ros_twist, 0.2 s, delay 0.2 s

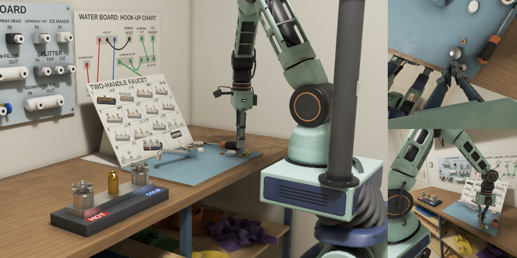R 388 -259 66, 0 -1 -100, 63 -78 1, 8. Base. Camera -403 1182 467, 55 -81 -21, -82 -57 1

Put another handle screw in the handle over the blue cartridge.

twist: {linear: {x: 0.011, y: 0.222, z: 0.045}, angular: {x: -0.01, y: -0.03, z: 1.21}}
gripper: {position: 0.000}
cmd_vel: {linear: {x: 0.000, y: 0.000}, angular: {z: 0.00}}
